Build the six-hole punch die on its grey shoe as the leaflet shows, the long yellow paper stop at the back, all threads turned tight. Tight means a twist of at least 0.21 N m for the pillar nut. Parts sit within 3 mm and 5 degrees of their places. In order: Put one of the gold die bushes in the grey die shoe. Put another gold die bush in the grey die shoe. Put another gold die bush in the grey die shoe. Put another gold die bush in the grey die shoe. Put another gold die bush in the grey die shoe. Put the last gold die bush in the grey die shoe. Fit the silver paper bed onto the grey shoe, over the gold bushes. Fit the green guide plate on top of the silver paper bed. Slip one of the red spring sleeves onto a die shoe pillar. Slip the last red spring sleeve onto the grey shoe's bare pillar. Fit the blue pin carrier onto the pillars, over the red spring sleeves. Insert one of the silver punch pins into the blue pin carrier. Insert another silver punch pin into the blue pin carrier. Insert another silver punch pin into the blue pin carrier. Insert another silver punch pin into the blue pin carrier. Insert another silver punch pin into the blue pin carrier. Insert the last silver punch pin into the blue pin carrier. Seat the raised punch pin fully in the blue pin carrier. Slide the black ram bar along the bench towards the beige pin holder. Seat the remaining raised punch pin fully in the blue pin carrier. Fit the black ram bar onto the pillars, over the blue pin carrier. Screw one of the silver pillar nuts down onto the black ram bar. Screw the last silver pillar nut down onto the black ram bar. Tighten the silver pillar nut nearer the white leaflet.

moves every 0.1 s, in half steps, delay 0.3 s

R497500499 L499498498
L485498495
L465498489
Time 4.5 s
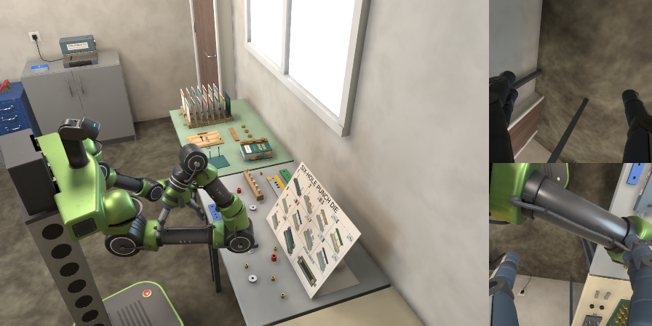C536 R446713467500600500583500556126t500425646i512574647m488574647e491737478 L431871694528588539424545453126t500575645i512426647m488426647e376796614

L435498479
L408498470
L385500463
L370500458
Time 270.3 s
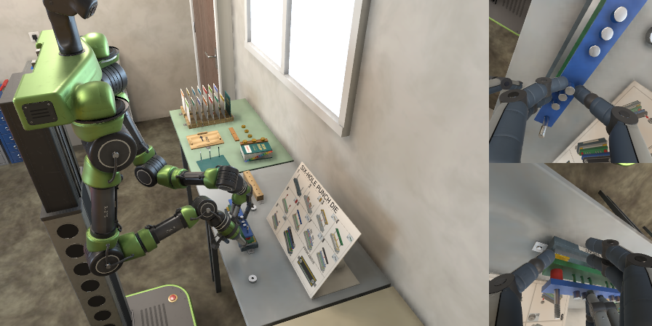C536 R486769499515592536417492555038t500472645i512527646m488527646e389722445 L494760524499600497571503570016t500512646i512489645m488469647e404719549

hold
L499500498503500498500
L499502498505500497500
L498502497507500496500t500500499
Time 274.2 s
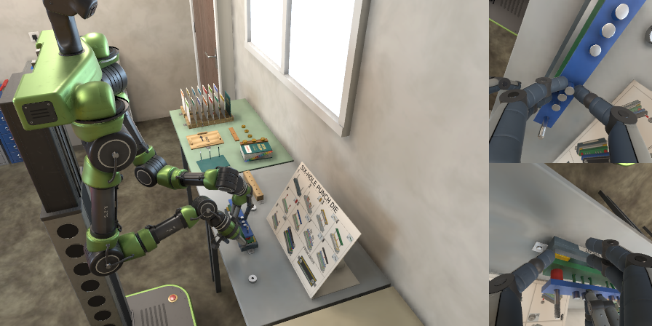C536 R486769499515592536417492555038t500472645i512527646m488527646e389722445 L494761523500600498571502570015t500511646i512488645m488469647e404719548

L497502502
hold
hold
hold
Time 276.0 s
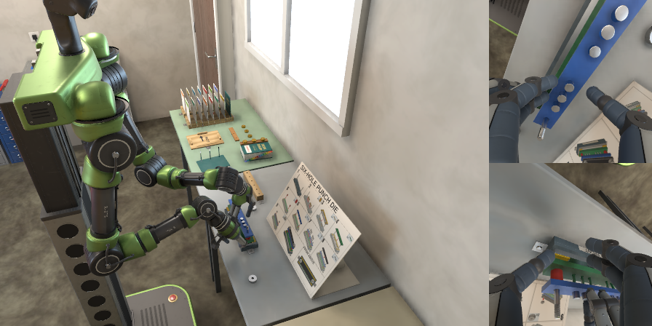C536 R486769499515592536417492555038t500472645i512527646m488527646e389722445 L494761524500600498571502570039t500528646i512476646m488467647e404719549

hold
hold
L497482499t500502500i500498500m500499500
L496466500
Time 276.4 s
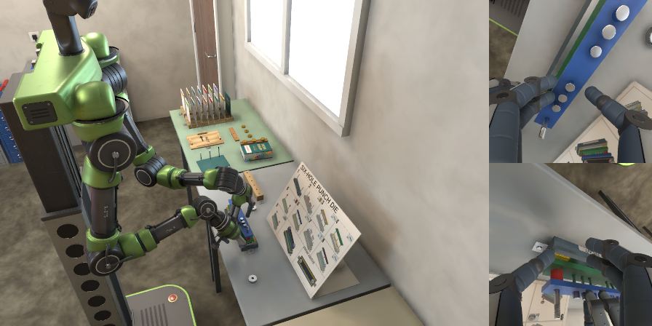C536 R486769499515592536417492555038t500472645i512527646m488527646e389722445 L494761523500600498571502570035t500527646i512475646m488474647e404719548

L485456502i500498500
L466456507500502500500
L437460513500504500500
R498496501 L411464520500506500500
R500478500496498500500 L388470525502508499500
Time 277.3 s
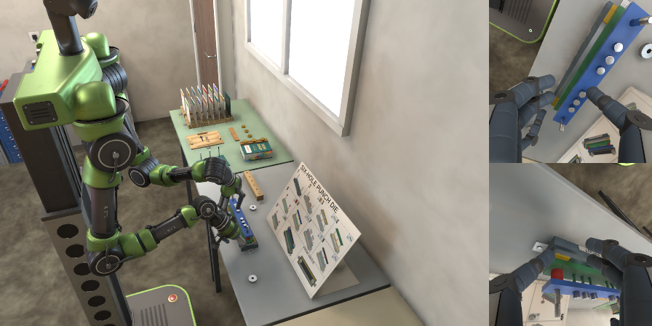C536 R486768499515592535416493554038t500472645i512527646m488527646e389722445 L482751526501600498573501568038t500528646i512473647m488473647e395722552

R558388461475490509500 L361498530501508502500
R571392451475490509500 L361502530501508502500
R579398446474490507500 L364506531501508502500
R587408439474490507500 L371514528501508502500
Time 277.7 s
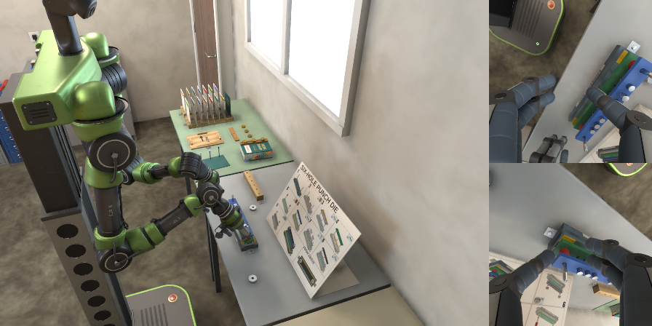C536 R491753496511596526414496552038t500472645i512527646m488527646e399724452 L457749531501600499577500564038t500528646i512473647m488473647e372725563

R589420435475490509500 L385520524501508502500
R586438437476490508500 L412526517
R578456444479492508500 L439528512501504502500
R560482456484494505500 L465520508
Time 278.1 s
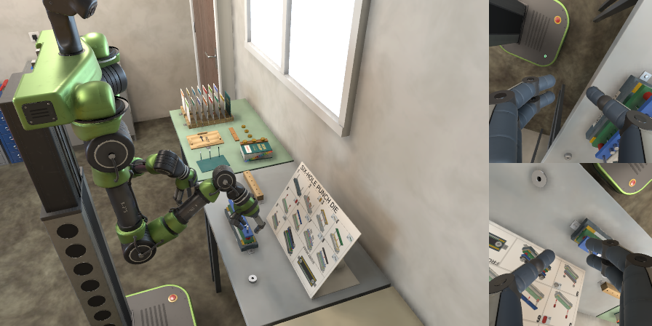C536 R502738488506599514412499548038t500472645i512527646m488527646e414725459 L438750536501600499579500561038t500528646i512473647m488473647e359723574

R540500470488496503500
R520508483
hold
L497500499
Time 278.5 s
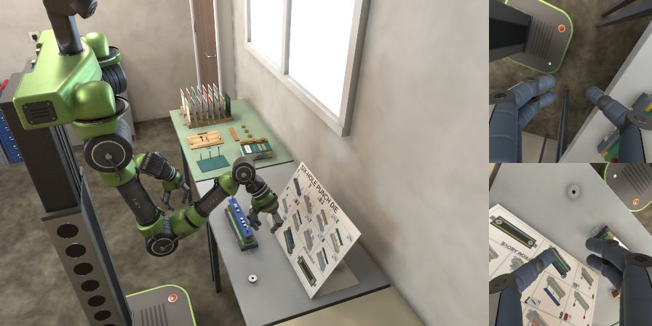C536 R515731479501600503410499543038t500472645i512527646m488527646e430723464 L427754538500600500581500559038t500528646i512473647m488473647e351720584

hold
hold
L499500498
hold
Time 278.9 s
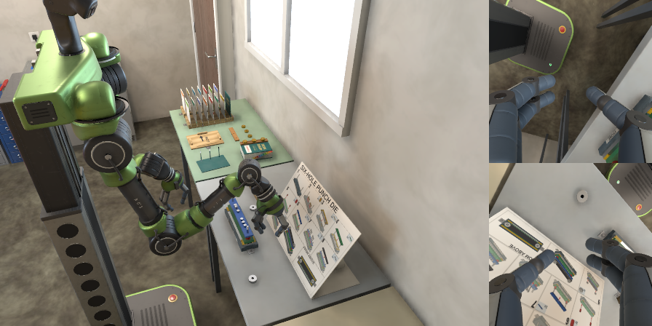C536 R518732477500600500409500542038t500472645i512527646m488527646e432722464 L426754538500600500581500559038t500528646i512473647m488473647e350719585

B500505500
B501513500
B503523500
L495500508499500498500 B504533500
B504541500
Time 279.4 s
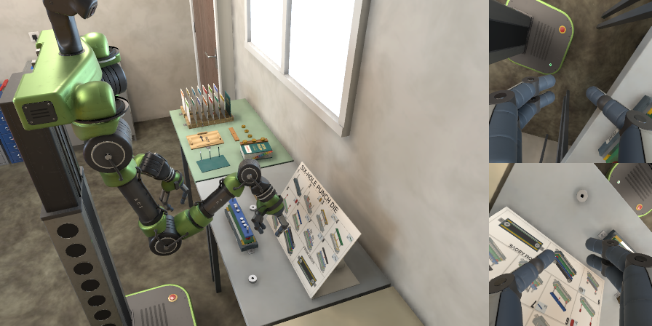C536 R518732477500600500409500542038t500472645i512527646m488527646e431722465 L426754539500600500581500559038t500528646i512473647m488473647e350719585

B505548499
B505554499
B506560499
B506563500
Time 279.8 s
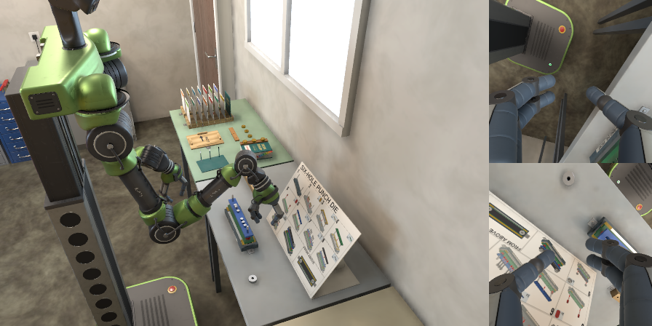C536 R514732493500600500409500542038t500472645i512527646m488527646e429722478 L422754554500600500581500559038t500528646i512473647m488473647e347719598

B507566500
B507567500
R498498501 B507567499
B507565499
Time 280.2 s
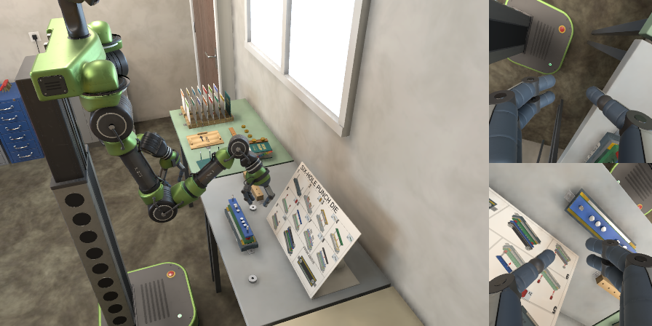C536 R508732518500600500409500543038t500472645i512527646m488527646e423722502 L416754580500600500581500559038t500528646i512473647m488473647e341719623

B506562500
B506558500
B505552500
B505545499
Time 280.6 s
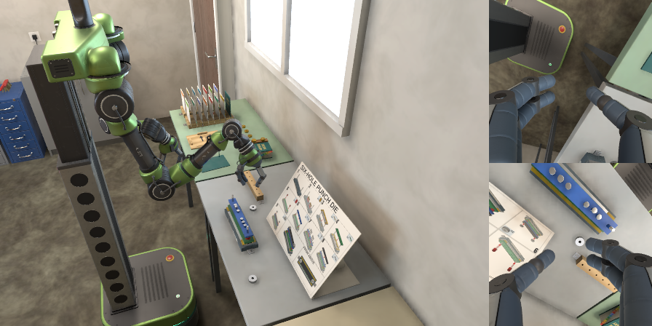C536 R502732546500600500410501543038t500472645i512527646m488527646e416722531 L410754609500600499581500558038t500528646i512473647m488473647e335719652

B504538500
B503529500
B502520500
B501511500
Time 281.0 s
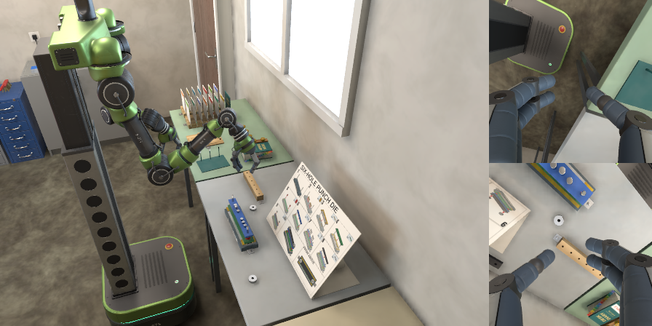C536 R496732570501600499410501543038t500472645i512527646m488527646e410722557 L405754632500600499581500558038t500528646i512473647m488473647e329719678

hold
hold
hold
hold
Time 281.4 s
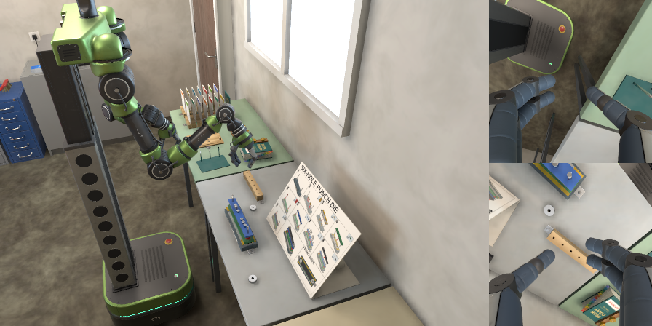C536 R495732575500600500410501543038t500472645i512527646m488527646e409722563 L404754638500600499581500558038t500528646i512473647m488473647e328719684

hold
hold
R498502501 L498502501
R497512499e500512500 L499512498e500512500
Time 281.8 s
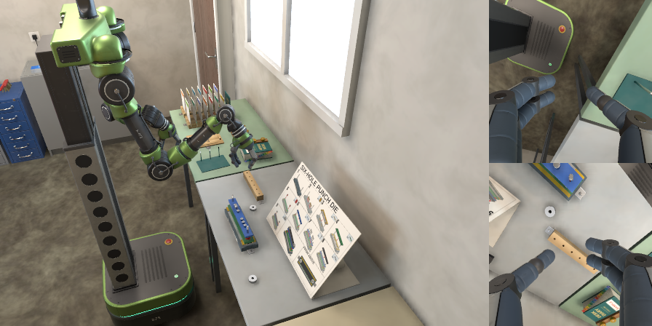C536 R495732574500600500410500543038t500472645i512527646m488527646e409722563 L404754637500600500581500558038t500528646i512473647m488473647e328719684

R498526497e500528500 L499526498e500528500
R499542498e500544500 L497544499e500544500
R499556498e497554499 L497558499e498552501
R498564501e494556499 L497564499e498554501
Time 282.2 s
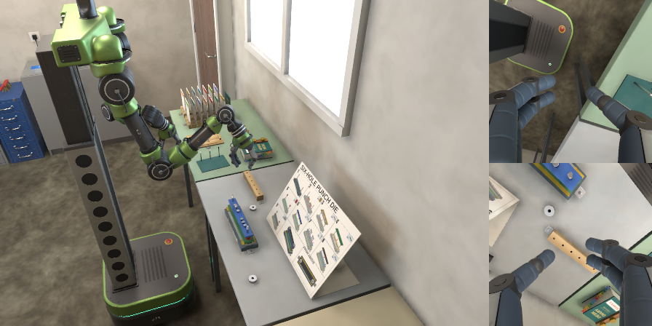C536 R495733575500600500410500543038t500472645i512527646m488527646e409723563 L404755637500600500581500558038t500528646i512473647m488473647e328719684

R497562499e494556499 L497562499e498554501
R497558499e497556499 L497558499e500554500
R497554499e500556500 L499554498e500556500
R497554499e500556500 L500554500e500556500
